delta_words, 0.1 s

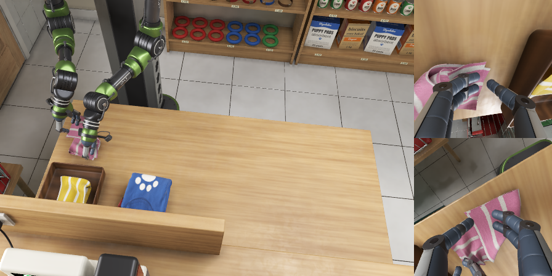R -528 1314 927, 2 100 4, 50 -4 87, 32, tips 0 -25 145, 12 24 147, -12 24 147. L -437 1332 804, -23 96 -18, -9 -20 -98, 12, tips 0 15 145, 12 -14 147, -12 -14 146. Base. Camera 1356, 3 83 56, 100 -4 0

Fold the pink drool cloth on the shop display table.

R down 9 away 1 open 1t500500500i500500500m500500500 L down 1 tipaway 0 open 2t500500500i500497502m500500500 B500500500
